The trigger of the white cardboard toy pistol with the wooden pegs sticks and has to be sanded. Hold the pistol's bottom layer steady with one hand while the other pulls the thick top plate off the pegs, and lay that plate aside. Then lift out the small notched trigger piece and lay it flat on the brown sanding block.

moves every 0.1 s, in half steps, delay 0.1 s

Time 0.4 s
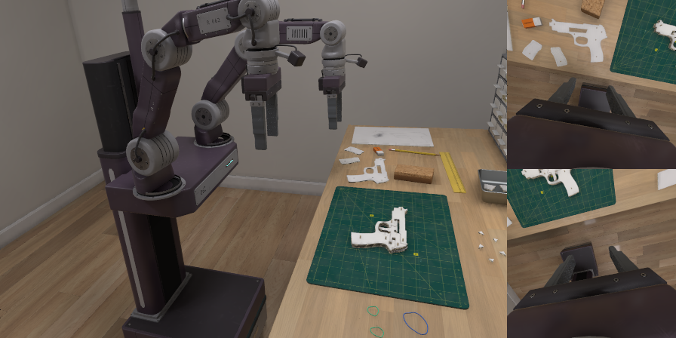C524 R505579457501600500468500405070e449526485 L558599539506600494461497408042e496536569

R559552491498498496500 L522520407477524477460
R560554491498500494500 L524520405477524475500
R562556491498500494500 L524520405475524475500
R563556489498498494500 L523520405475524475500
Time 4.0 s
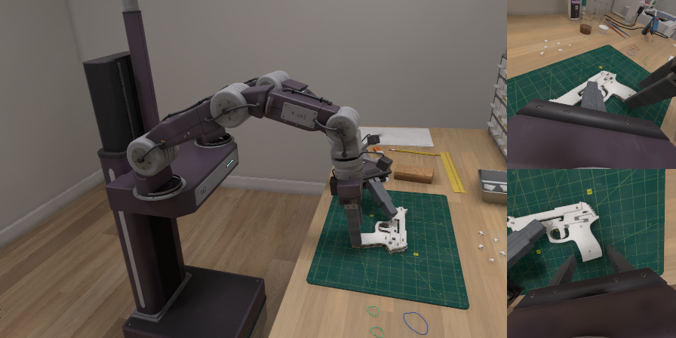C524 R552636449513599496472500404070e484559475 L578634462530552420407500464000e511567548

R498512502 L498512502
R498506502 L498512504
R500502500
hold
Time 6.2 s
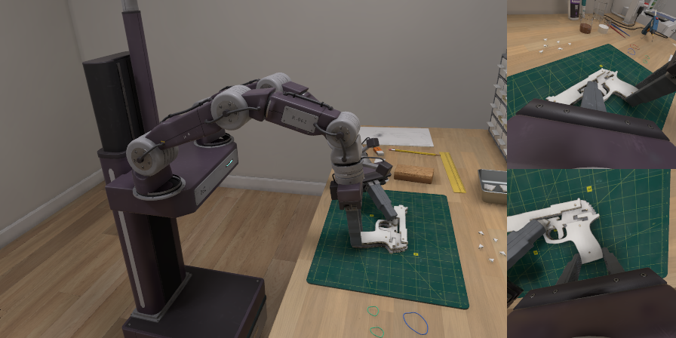C524 R553638449513599496472500404048e485560474 L578634462530551420407500464000e511567549

R496484502 L493456512
R496482502 L491456516
R498480502 L491460518
R498478502 L491466518
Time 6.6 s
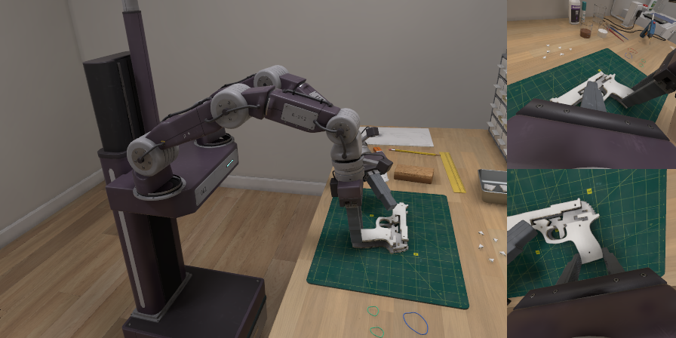C524 R552635449514599496472500404048e484559475 L577626464531552420407500464000e509560551

R498478502 L493474518
R498482502 L493482514
R498488502 L496486510
hold
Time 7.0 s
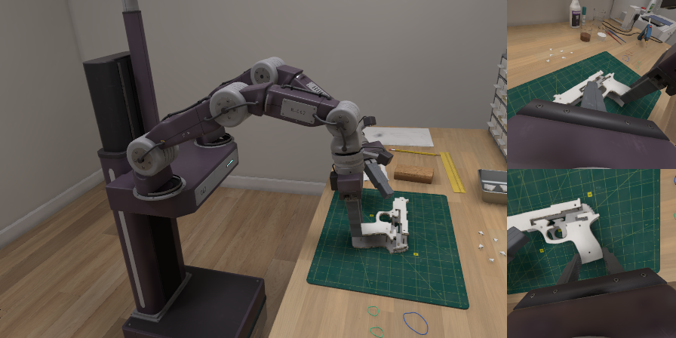C524 R552631449514599496472500404048e484558475 L576621467531552420407500464000e507556553

R498496502
hold
hold
R482498489500516500500
R467498476500530500500
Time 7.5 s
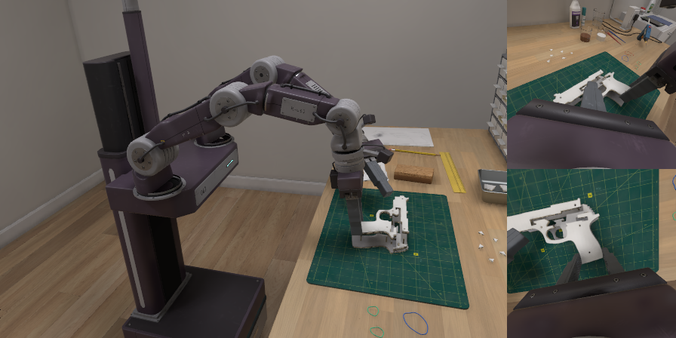C524 R552631449513599496471500404048e483557475 L576620467530552420407500464000e507556553

R459498470500538500500
R457498472500538500500
R457498472500538500500 L498498502
R457498470500540500500
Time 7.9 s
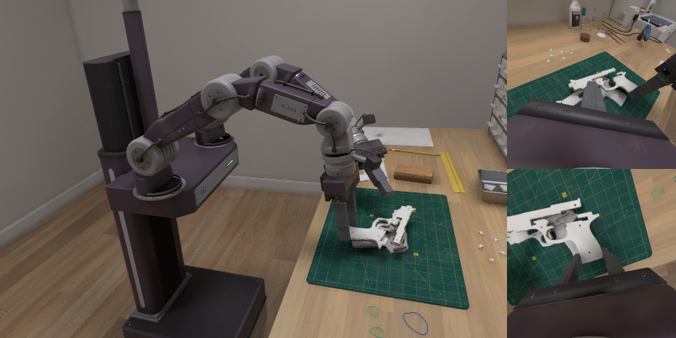C524 R544631442512599493446501416048e478550473 L576620467530552420407500464000e507556553

R457500470500540502500
R459504472500538502500
R461510472498538502500
R463516474498538500500
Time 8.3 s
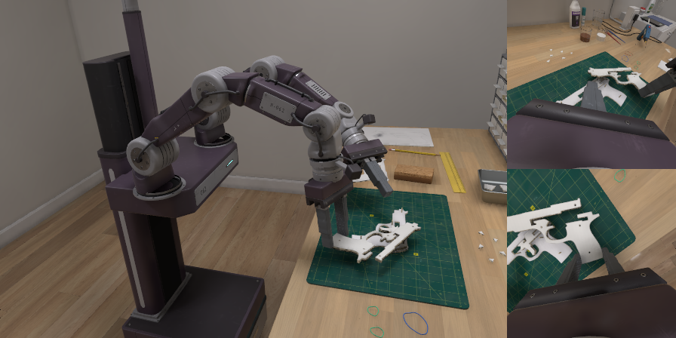C524 R535632436509599490424500435048e474547472 L576620467530552420407500464000e507555553

R473526483500536500500
R484534491500532500500
R492530498500520500500
R498520502498508500518
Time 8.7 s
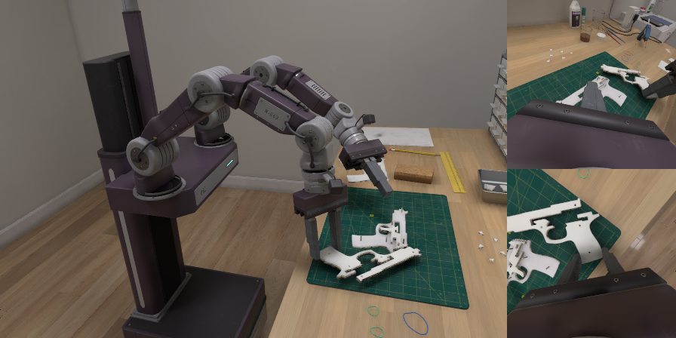C524 R531638432506599488411500455048e474548470 L576620467530552420407500464000e507555553

R498508502
hold
hold
hold
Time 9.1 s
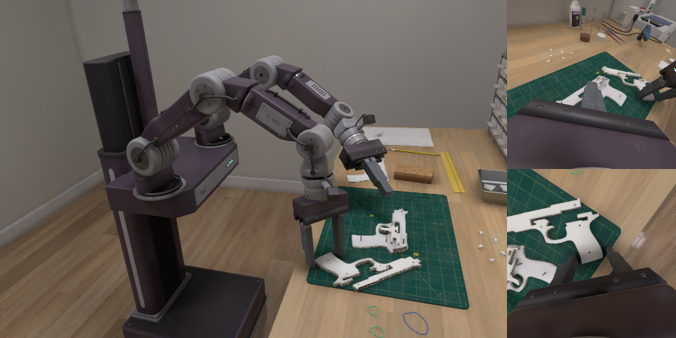C524 R531640432506599487410500457066e475548470 L576620467530552420407500464000e507555553

hold
R500490502 L496504496510490504525
R500484502 L492508492522480511500
R498478500 L492506490526476511500
R498474500500500500540 L494504490524474509500
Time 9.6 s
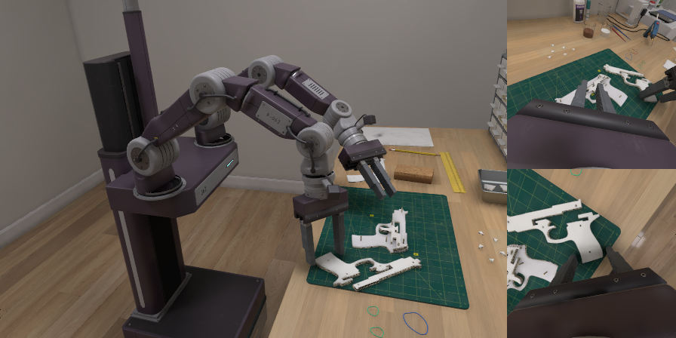C524 R531638432506599487410500457066e474548471 L575622466534561428410499456025e504555549

R498470498500500500540 L494504490520474507500
R498466496500500500540 L494506490516474505500
R494464490500500500539 L496508492514474503500
R493464486 L496508492512474501500
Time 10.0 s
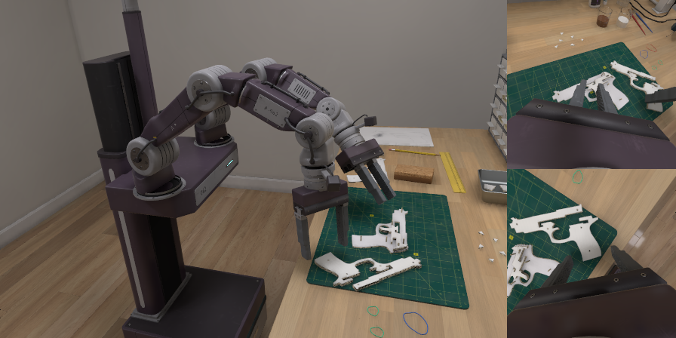C524 R530632431506599487410500457106e473546471 L574623463543571444419502441025e500557543

R491470480 L496508492510474498500
R489474475 L496506492506474496500
R489478473 L494508492502474496500
R489482475 L494508490500474496500
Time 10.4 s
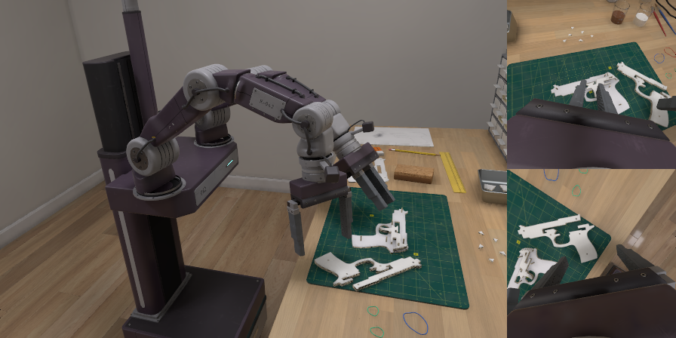C524 R529626426506599487410500457110e471546468 L573625461553574458431507428025e497561537

R489486475500500500500 L496508492498476494500
R491488478 L496508492494476492500
R493490482 L494508492490474492500
R493492486 L496508492486474491500
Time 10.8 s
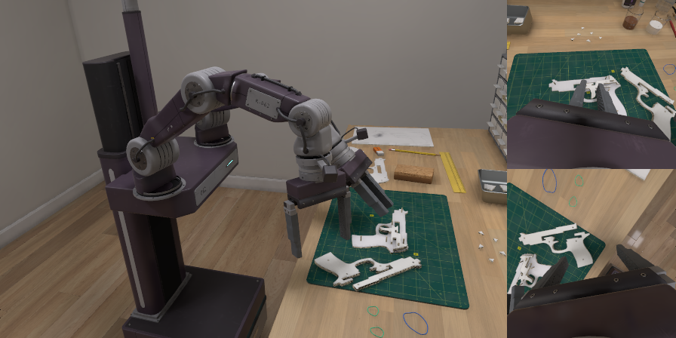C524 R527623421506599488410500457110e471547466 L572627458563570466446508416025e493565532

R495494488 L496510494482474489500
R494496492 L496512496480476489500
R496498496 L496506498486486493500
hold
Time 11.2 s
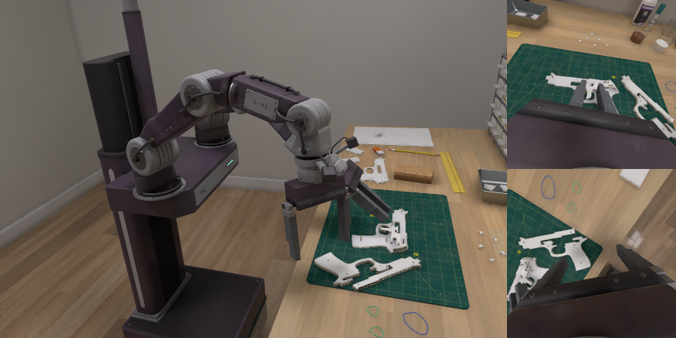C524 R526623418506599488410500457110e470548465 L572630456573562470462501408025e491568529

hold
L500498504
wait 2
L500498504
hold
L500498504
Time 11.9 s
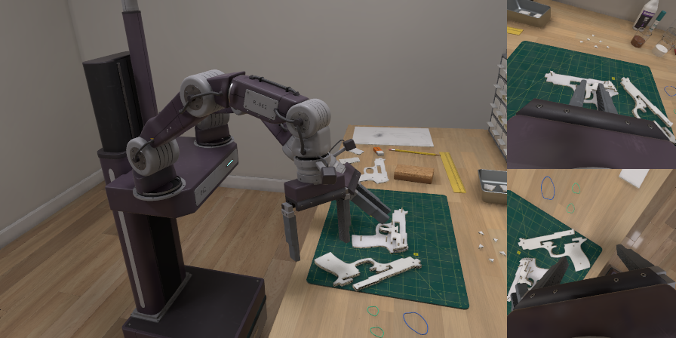C524 R526623418506599487410500457110e471548465 L572630456573561470462500407025e491568529

hold
hold
L500518502
L502536502500498500500
L502536502
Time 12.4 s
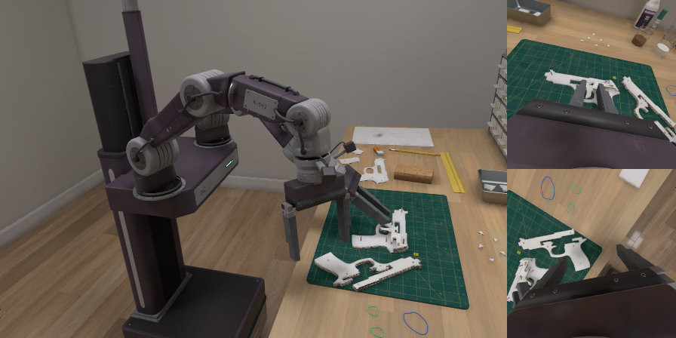C524 R526623418506599487410500457110e471548465 L572634457573562471463500407025e491570528

L500524502
L498510502
L498502504
hold
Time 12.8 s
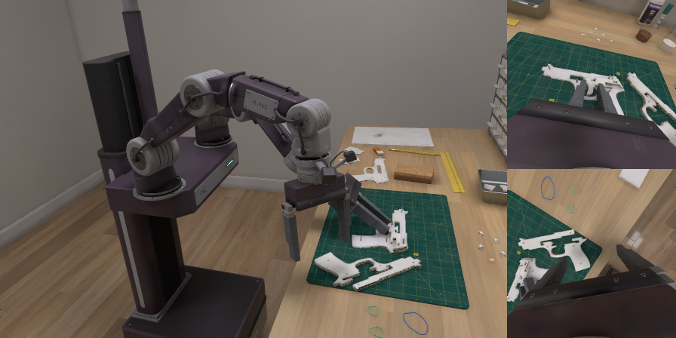C524 R526623418506599487410500457110e471548465 L572637456573562471463500407025e492572528

L498498502500500500475
hold
hold
hold
